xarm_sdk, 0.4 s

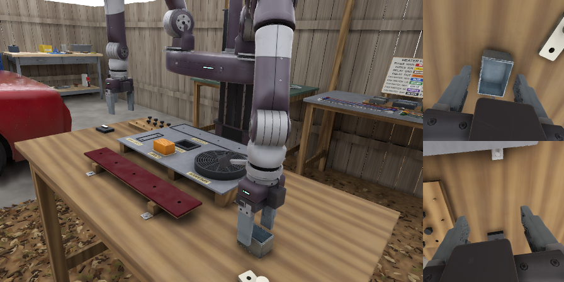R 290 -270 133, 0 0 -100, 99 10 0, 80. L 413 476 43, 0 0 -100, 100 -6 0, 66. Base. Camera 834 717 413, -70 -63 -35, -68 73 5
right.set_servo_cartesian([289.9, -269.6, 133.2, 180.0, 0.1, 95.9])
right.set_gripper_position(722)
left.set_servo_cartesian([413.3, 476.5, 43.3, 179.8, 0.0, 86.5])
left.set_gripper_position(600)
base.move(0.0, 0.0, 0.0)

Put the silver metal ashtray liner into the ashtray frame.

right.set_servo_cartesian([289.8, -269.6, 133.2, 180.0, 0.1, 95.9])
left.set_servo_cartesian([413.3, 476.4, 43.1, 179.8, 0.0, 86.5])
left.set_gripper_position(182)
base.move(-0.2, 0.2, 0.0)
